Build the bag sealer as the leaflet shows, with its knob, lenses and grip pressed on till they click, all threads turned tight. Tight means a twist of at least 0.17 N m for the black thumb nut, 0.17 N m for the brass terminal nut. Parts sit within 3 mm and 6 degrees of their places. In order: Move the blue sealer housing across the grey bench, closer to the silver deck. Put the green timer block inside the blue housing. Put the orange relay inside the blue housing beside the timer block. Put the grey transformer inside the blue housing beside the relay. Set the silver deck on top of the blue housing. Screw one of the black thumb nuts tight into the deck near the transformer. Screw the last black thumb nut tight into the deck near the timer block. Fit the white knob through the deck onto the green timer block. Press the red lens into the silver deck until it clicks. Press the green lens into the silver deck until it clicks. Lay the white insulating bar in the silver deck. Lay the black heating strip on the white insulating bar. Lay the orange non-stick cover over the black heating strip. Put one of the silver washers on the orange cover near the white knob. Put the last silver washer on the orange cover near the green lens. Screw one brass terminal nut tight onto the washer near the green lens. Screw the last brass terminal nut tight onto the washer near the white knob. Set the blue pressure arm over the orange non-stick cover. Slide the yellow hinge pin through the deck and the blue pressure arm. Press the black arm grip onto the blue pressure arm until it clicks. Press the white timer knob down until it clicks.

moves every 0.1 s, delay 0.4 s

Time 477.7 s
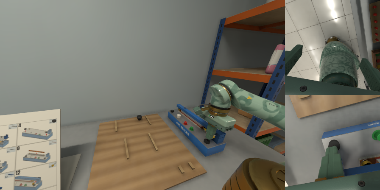C520 R578583333500600500473500596000e624550282 L408592195506600495526504596110e406539125 E454520

hold
hold
R502499501
hold
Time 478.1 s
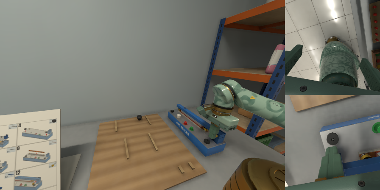C520 R581583334500600500473500596000e624549280 L408592195506600495526504596110e406539125 E454520

R503500501
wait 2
R499499500e500503502
R496496499e499502505
R495487499e499495506
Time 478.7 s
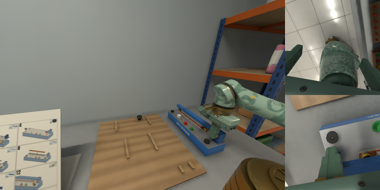C520 R582583334500600500473500596000e624549280 L408592195506600495526503596110e406539125 E454520

R494477501500501500510
R484476511500505500507e494483523
R471481522500509500510e487484540
R462490529499514500500e481488549
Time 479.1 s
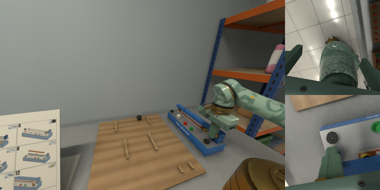C520 R580580334500600500473500596000e624549281 L408592195506600495526504597110e406539125 E454520

R458497531499517501505
R457500531500519501500
R457501532501519500506
R458503532501518500500
